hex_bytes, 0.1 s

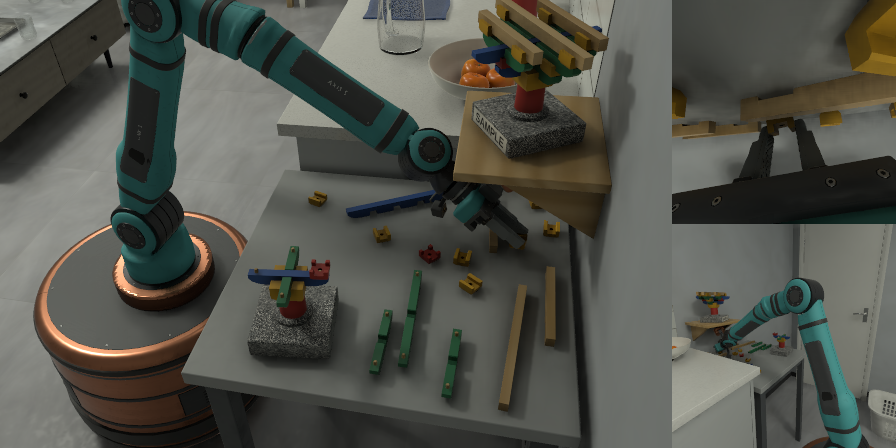R 279 775 877, 72 56 -39, 40 12 91, 27. Base. Camera 805, -4 64 77, 100 7 0

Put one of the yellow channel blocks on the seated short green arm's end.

7FE8007F78047DB814FFF800800800
